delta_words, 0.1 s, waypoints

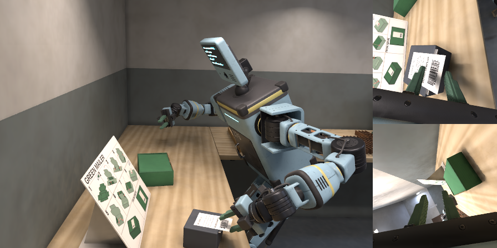R -131 439 1663, -34 21 -92, 26 96 12, 30. L 149 547 856, -55 63 54, 65 73 -19, 40. Base. Camera 631, 1 25 97, 100 -3 0

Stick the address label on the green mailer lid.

R right 0 tipaway 1 L right 0 tipaway 0 close 40 B500500501
